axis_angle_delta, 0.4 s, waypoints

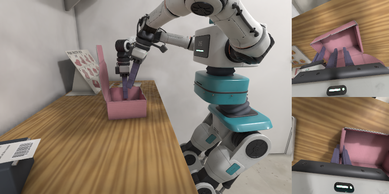R 519 -43 30, 0 -2 -100, -14 99 -2, 9. L 480 97 126, 33 -14 -93, 15 98 -10, 24. Base. Camera 422 813 290, -2 -95 -30, -100 2 -1

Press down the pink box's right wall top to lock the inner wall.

right position: 0.1 -0.4 -0.4; rotation: -1.00 -0.08 0.00 4.3; gripper: 0.7
left position: -1.2 -9.8 0.3; rotation: -0.33 -0.74 -0.59 29.4; gripper: 1.8
base: 0.0 0.0 0.0
